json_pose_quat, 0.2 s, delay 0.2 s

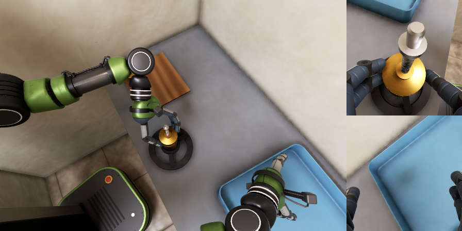R 655 -432 972, 57 -36 -74, -69 -69 -21, 126, tips 0 -75 146, 12 74 147, -12 74 147. L 518 -106 945, 6 -67 -74, -100 -9 0, 52, tips 0 35 145, 12 -34 146, -12 -34 146. Base. Camera 427 -285 1522, 24 34 -91, 75 -66 -5
{"right": {"position": [0.655, -0.432, 0.972], "rotation": [0.045, 0.846, -0.391, 0.360], "gripper": 0.126, "thumb": [0.000, -0.075, 0.146], "index": [0.012, 0.074, 0.147], "middle": [-0.012, 0.074, 0.147]}, "left": {"position": [0.518, -0.106, 0.945], "rotation": [0.242, 0.689, -0.629, 0.267], "gripper": 0.052, "thumb": [0.000, 0.035, 0.145], "index": [0.012, -0.034, 0.146], "middle": [-0.012, -0.034, 0.146]}, "base": [0.000, 0.000, 0.000]}

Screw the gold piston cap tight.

{"left": {"position": [0.519, -0.107, 0.944], "rotation": [0.228, 0.721, -0.593, 0.277], "gripper": 0.054, "thumb": [0.000, 0.037, 0.145], "index": [0.012, -0.036, 0.147], "middle": [-0.012, -0.036, 0.146]}}
